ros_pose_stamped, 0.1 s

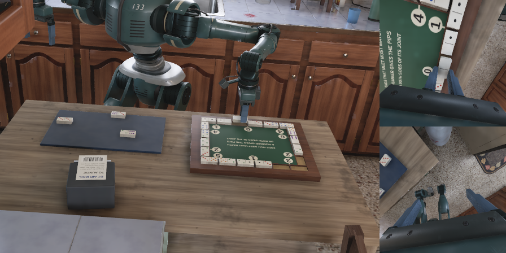R 364 -203 1063, 0 0 -100, 0 -100 0, 110. L 182 545 898, -5 -1 -100, -89 -46 5, 24. Base. Camera 1523 1001 1647, -78 -38 -50, -48 88 7
right_pose: {position: {x: 0.3638, y: -0.2027, z: 1.0627}, orientation: {x: -1.000, y: 0.000, z: 0.000, w: 0.000}}
right_gripper: {position: 0.1100}
left_pose: {position: {x: 0.1821, y: 0.5452, z: 0.8979}, orientation: {x: 0.854, y: -0.520, z: -0.019, w: 0.017}}
left_gripper: {position: 0.0239}
base: {forward: 0.0000, left: 0.0000, turn_left: 0.000}

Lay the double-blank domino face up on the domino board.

right_pose: {position: {x: 0.3639, y: -0.2027, z: 1.0624}, orientation: {x: -1.000, y: 0.000, z: 0.000, w: 0.000}}
left_pose: {position: {x: 0.1822, y: 0.5450, z: 0.8899}, orientation: {x: 0.855, y: -0.519, z: -0.024, w: 0.014}}
left_gripper: {position: 0.0149}
